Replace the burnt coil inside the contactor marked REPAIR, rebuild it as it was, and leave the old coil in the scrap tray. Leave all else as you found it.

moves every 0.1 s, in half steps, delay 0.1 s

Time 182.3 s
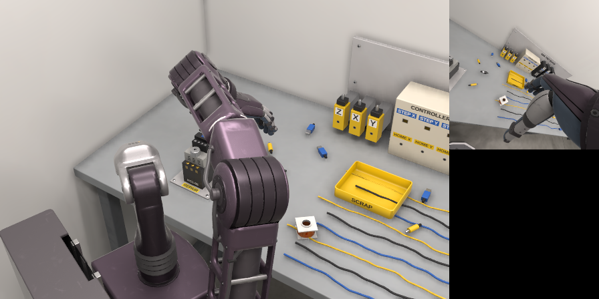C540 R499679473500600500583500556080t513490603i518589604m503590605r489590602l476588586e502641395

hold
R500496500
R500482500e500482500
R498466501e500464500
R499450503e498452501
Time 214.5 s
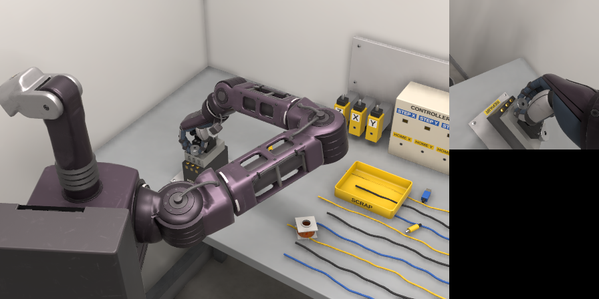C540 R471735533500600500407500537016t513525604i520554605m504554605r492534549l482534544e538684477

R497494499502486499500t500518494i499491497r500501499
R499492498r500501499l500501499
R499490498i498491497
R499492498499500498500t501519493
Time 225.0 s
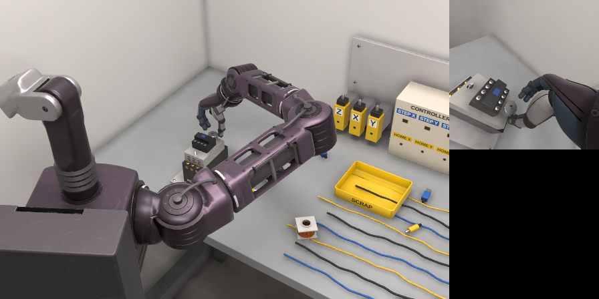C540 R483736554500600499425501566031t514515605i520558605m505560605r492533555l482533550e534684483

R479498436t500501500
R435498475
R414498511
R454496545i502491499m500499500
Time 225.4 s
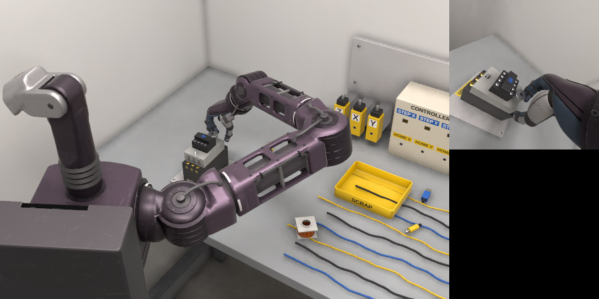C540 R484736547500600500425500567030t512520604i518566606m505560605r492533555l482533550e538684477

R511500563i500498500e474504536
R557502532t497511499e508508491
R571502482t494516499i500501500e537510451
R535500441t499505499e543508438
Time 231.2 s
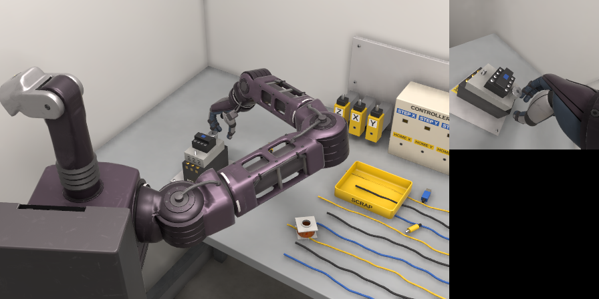C540 R487735547500600502425499567028t512521604i516565606m505560605r492533555l482533550e539685476

R416498511
R456496548i502493499
R509500564i501499500
R557500532t497511499
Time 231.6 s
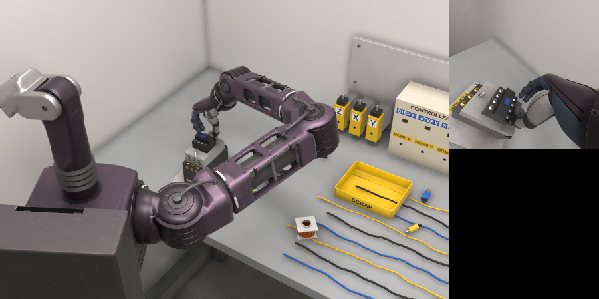C540 R479735552500600500425500566041t518506605i520559605m505560605r492533555l482533550e533685484

R571500482t494518499i500501500
R535500441t499507500e539500443
R479496436t500501500
R435498475
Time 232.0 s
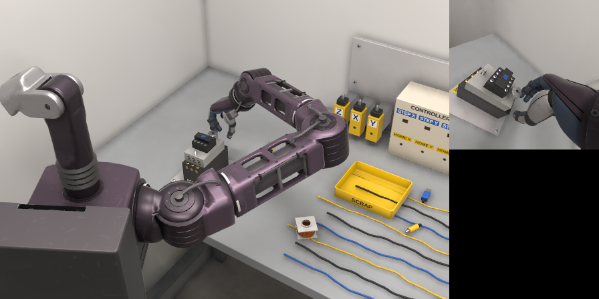C540 R488735548500600501425499566027t512522604i518563606m505559605r492533555l482533550e538686477

R416500511t500498500i502492499
R456498548i501493499
R511500563i500498500
R556500530t497511499i501500500
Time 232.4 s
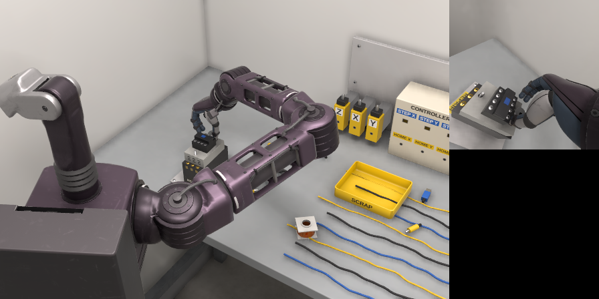C540 R479735552500600500425500566041t518506605i520558605m505560605r492533555l482533550e533685484

R571502482t494517499e535508452
R535498441t499507499e539500443
R481496435t500501500e521492465
R435498475
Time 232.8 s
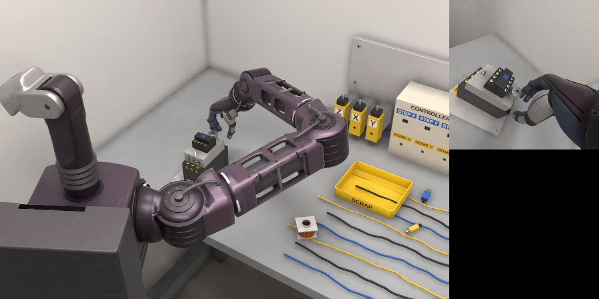C540 R488735548500600501425499566027t512521604i518563606m505559605r492533555l482533550e538686477

R416500511
R456496548t500499500i501493499
R506498566i500498500
R534500538t496511499
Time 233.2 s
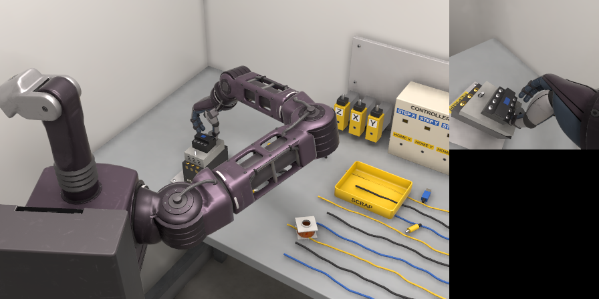C540 R479735552500600500425500566041t518505605i520559605m505560605r492533555l482533550e533685484

R534502499t493518499i500501501
R523500480t498507499i500501500
R509496483t500501500
hold
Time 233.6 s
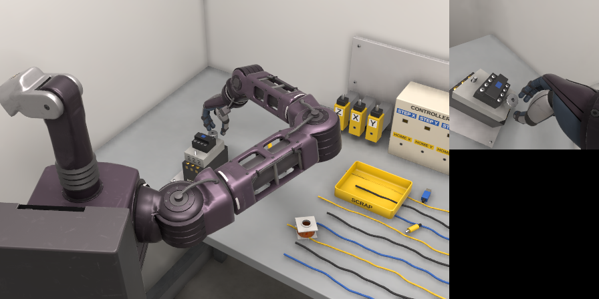C540 R484735552500600500425500566025t512521604i520559605m505559605r492533555l482533550e535686481

Rt501498500
hold
hold
hold
R501500497
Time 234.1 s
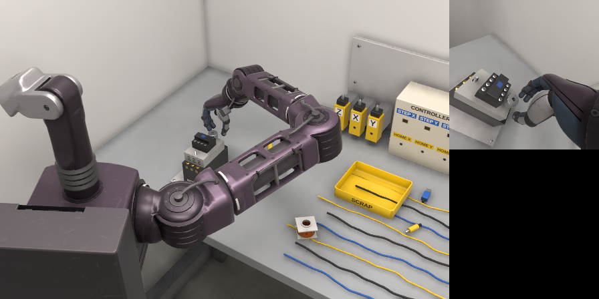C540 R484735552500600500425500566027t512519604i520559605m505559605r492533555l482533550e536686481

hold
hold
hold
R518498492
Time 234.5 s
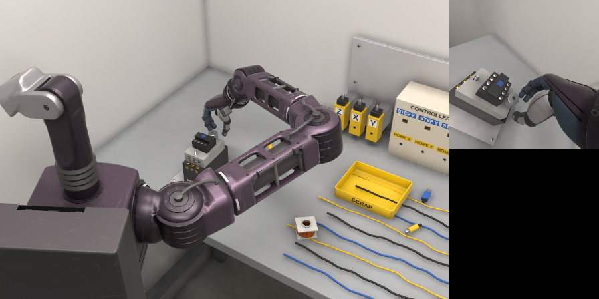C540 R484735552500600500425500566027t512519604i520559605m505559605r492533555l482533550e536686481

R533498481
R510498462e520496467
R469500451e511490480
R432500479e487484517
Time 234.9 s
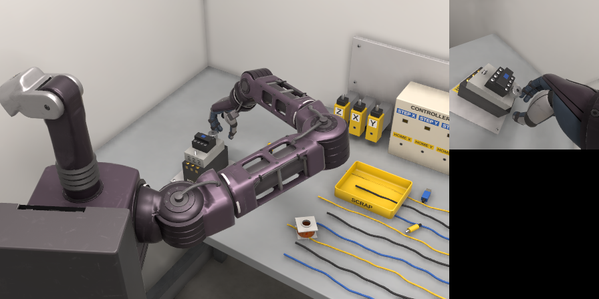C540 R488735548500600502426499567029t512519604i516562605m505560605r492533555l482533550e539686475

R414498508i504497500
R454496545i502492499
R511498563i500498500
R557502532t497511499
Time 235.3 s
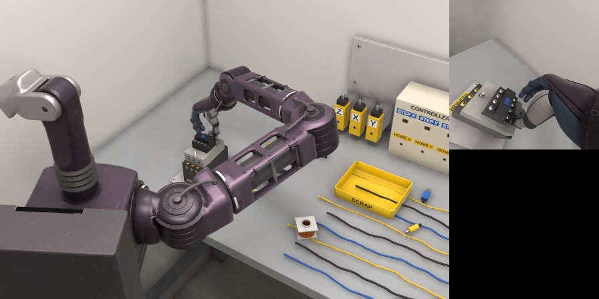C540 R478735551501600500425501566040t519507605i520559605m505560605r492533555l482533550e534684482

R572502481t493517499
R535500441t498506500
R479496436t500501500
R435496475e489482513
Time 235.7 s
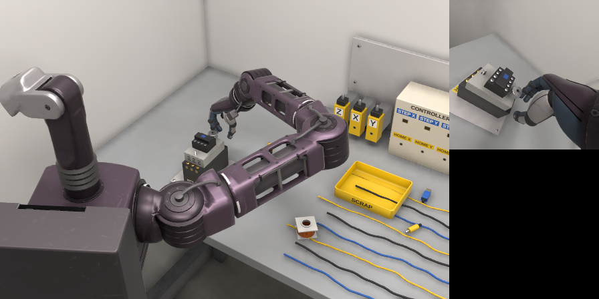C540 R488735548500600501425499566027t512521604i518562606m505559605r492533555l482533550e538687477

R415498510t501499500
R455496547i502492499
R511500563t500501500i501498500
R557502532t496509499
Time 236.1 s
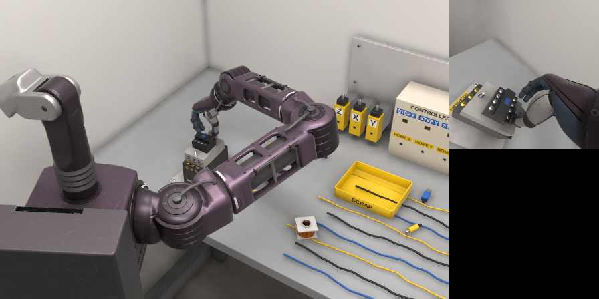C540 R478735551500600500425501566038t521508605i520558605m505560605r492533555l482533550e534685482

R574502485t487516499i500501500
R535502445
R480496438t499502500
R435496475t501499500e491488512
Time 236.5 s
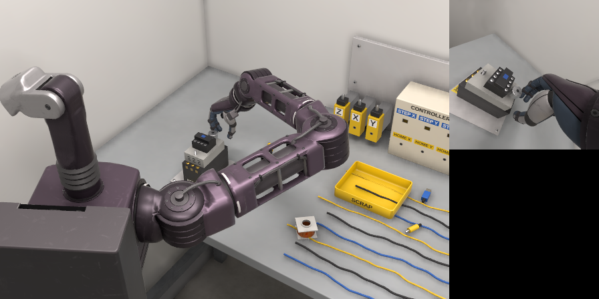C540 R487735548500600502425499567027t512522604i516564606m505559605r492533555l482533550e539687476

R415498510t501498500i503495499e464484550
R449496543i503492499e460490555
R508498562i501498500
R557500532t498511499
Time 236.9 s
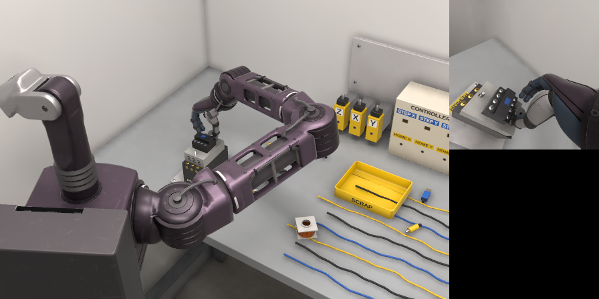C540 R479735552501600500425500566040t517506605i520558605m505560605r492533555l482533550e533685484

R572502481t495517499i500501500
R535500441t499506500
R479496436t500501500
R435498475t500498500
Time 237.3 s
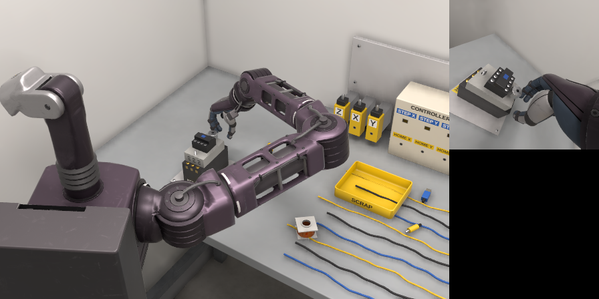C540 R487735547500600502425499567028t512521604i516564605m505560605r492533555l482533550e539687475

R414500511i504495500
R456496548i502493500e460492555
R512500565
R559500531t496510499i500499500
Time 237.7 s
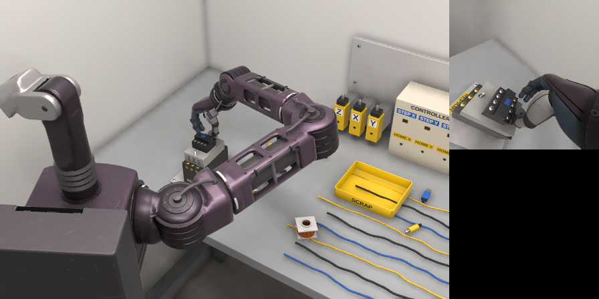C540 R479735552500600500425500566041t522506605i520559606m505560605r492533555l482533550e533686484

R574502485t492516499i500501500
R534500443t497508499
R479496436t499501500
R435496475
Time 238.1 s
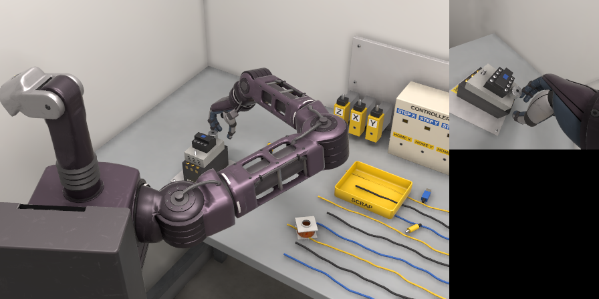C540 R488735548500600501425499566028t513521604i518563606m505559605r492533555l482533550e538687477

R418500510i503493499e464484550
R454496548t500499500i502491499
R511498563i500498500
R556500530t497511499
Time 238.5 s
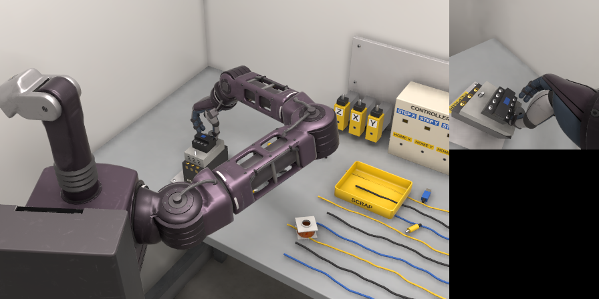C540 R478735551500600500425501566039t519507605i520558605m505560605r492533555l482533550e534685483

R572502481t492517499i500501500
R536500442t498507499
R484498436500498500500t500501500
R456498472499488498500
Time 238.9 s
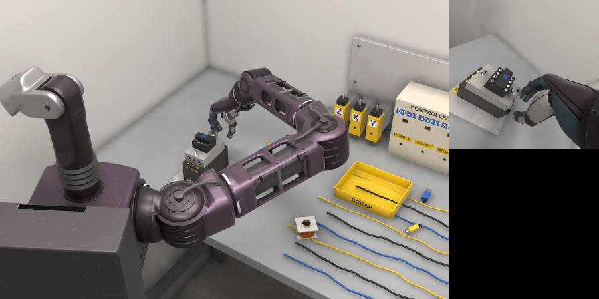C540 R488735548500600501425499566027t512521604i518562606m505559605r492533555l482533550e538687477

R449498495497482499500
R464498502499516498500i504490499e488486516
R489500504500554500500i501495499e497476499
R499502503501552502500i500499500e502480492
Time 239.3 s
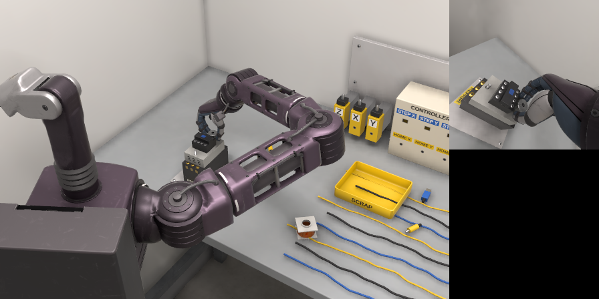C540 R481735547501600500433501574026t513520604i520558605m505560605r492533555l482533550e537685478

hold
hold
hold
R497498499500500500500
Rt500505500i500495500m500495500
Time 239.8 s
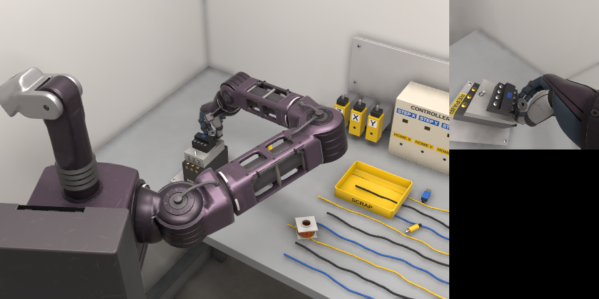C540 R481735547500600501441500581027t513520604i520559605m505559605r492533555l482533550e537684478

hold
Ri500495500m500495500
Rt500501500i500499500m500499500
Rt501509497i499496498m500496498r500500499l500500499
Rt502518494i499492497m500492496r500500498l500500498
Rt503523491i498489496m500490495r500500497l501500498
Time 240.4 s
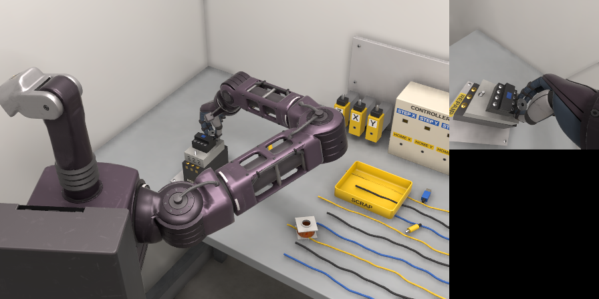C540 R481735548500600501441500581018t513524604i520555605m505554605r492533555l482533549e537684478

Rl501500498
R497498499500492500500i498489497m499490496r500500498l501501498
R497498499500480500500r500500498
R497498499500470500500t502521492r500500498l500500498
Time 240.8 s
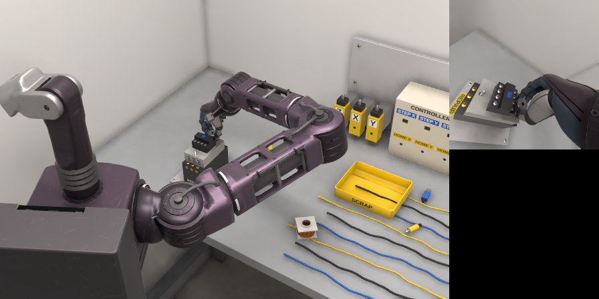C540 R481735547500600500438500579016t513525604i520554605m505554604r492533552l483533547e537684478

R497496499500466500500r500500498l500500498
R495496499500464500500
R495496499500464500500t500521492i499488496r500500498l500500498
R496496498500464500500
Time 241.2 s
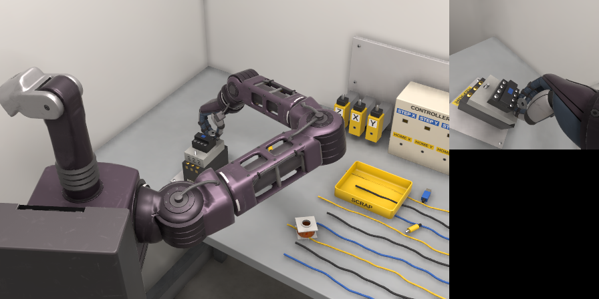C540 R481735548500600500424500565015t515525604i520554605m504553604r492533550l482533545e537686479

R496494498500464500500
R495494496500470500500t496521492m501492497r500501499l500501499
R495490496
R496488498
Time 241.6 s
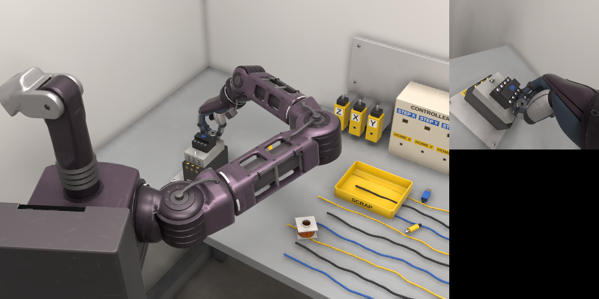C540 R481735548499600500411499546015t517525604i521553605m504552604r492533548l482534543e535688481

R496490498
Ri498491497m500489495r499501499l500501500
R499496498
hold
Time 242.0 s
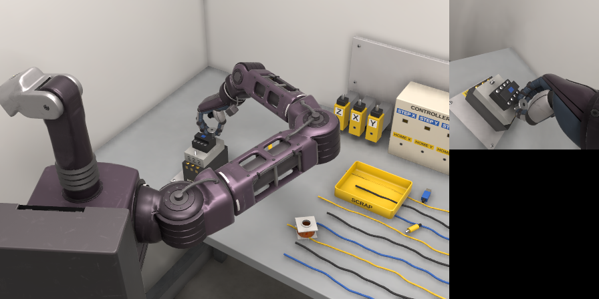C540 R481733548499600500410499544015t510526604i521552605m505555606r492534548l482535543e535688482

Rt504520493r500501499
hold
R499496498t504519493m500489495
R497476499t504517495i498493498m500490496r500501500e497482502
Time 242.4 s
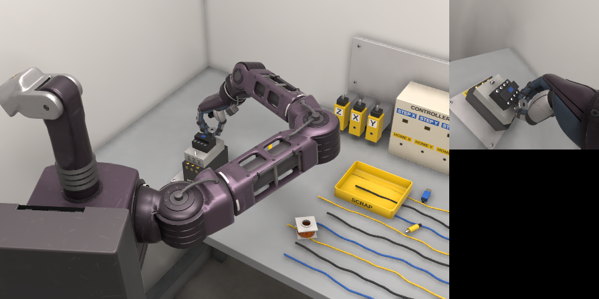C540 R481733547500600500410500544015t511526604i521552605m505555605r492536547l482535543e535688482

R489456502t503515495m500491496
R458454515501502497500t503514496i498494498
R422466529501506497500t502513496m500492497
R397482541500508500500m500493497
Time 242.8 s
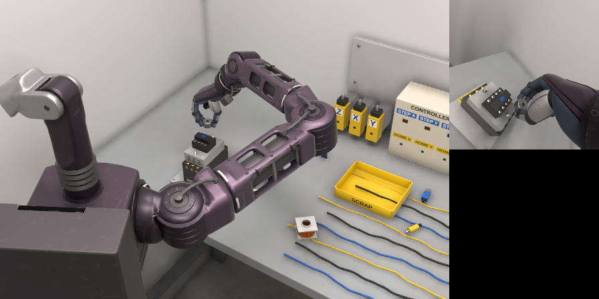C540 R477726549500600500411500545016t512525604i520553605m505554605r492536547l482535543e533684484

R387496544501508502500t501513496i499494498e431484565
R389512543501508502500t501512496e424488565
R393520543502508499500e421494559
R398536540500510500500e421508555
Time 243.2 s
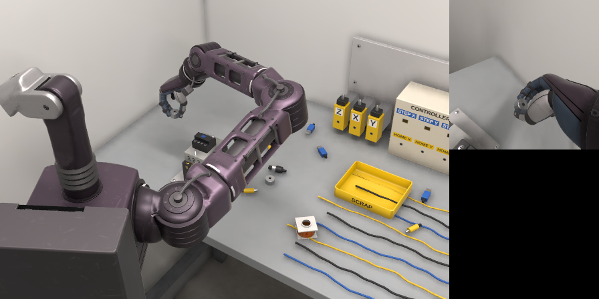C540 R455726559500600500413500550016t512525604i520553605m505554605r492536547l482535543e520680496

R404552537501510502500t501512497m501494498e422518549
R419574531503508501500e430532543
R438592524502508499500e441544534
R464600514e462550522
